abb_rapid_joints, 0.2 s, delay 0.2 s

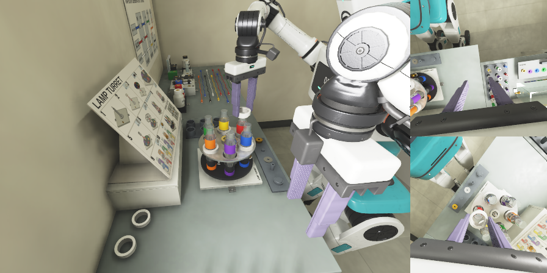R joints 126 18 -101 99 -56 87 -53, 383 -33 224, 0 0 -100, 78 62 0, 52. L joints 136 79 -101 118 -65 115 -127, 314 368 246, 0 0 -100, -16 99 0, 60. Torso joints 289. Base. Camera 452 576 547, 9 -81 -58, -100 -7 -5
T_ROB_R: MoveAbsJ [126.3,18.4,-100.9,98.8,-56.0,86.9,-52.6], vmax, fine, tool0;
T_ROB_R: g_MoveTo 52.3;
T_ROB_L: MoveAbsJ [135.7,78.5,-100.6,117.9,-64.8,115.4,-126.8], vmax, fine, tool0;
T_ROB_L: g_MoveTo 60.0;
Set_torso [289.0];
Set_base [0.0,0.0,0.0];

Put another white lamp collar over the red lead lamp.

T_ROB_R: MoveAbsJ [123.1,18.9,-102.9,102.3,-59.6,82.8,-50.7], vmax, fine, tool0;
T_ROB_R: g_MoveTo 42.5;
Set_base [-0.1,0.0,0.0];
